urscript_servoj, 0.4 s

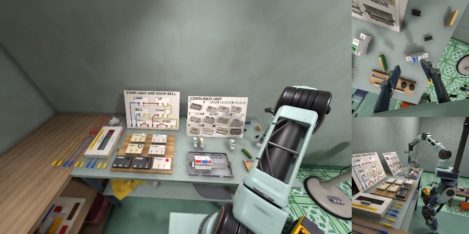R joints 34 53 -11 64 10 64 -79, 513 -409 107, -1 0 -100, 55 -83 -1, 63. Torso joints 351. Base. Camera 5 138 696, 76 4 -65, 5 -100 0
servoj([0.5998, 0.9293, -0.1946, 1.1206, 0.1723, 1.1143, -1.3829])
rq_move(138)
set_torso([0.351])
set_base([0.000, 0.000, 0.0000])

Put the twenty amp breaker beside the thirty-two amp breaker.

servoj([0.6119, 0.9785, -0.2018, 1.0425, 0.1777, 1.1264, -1.3497])
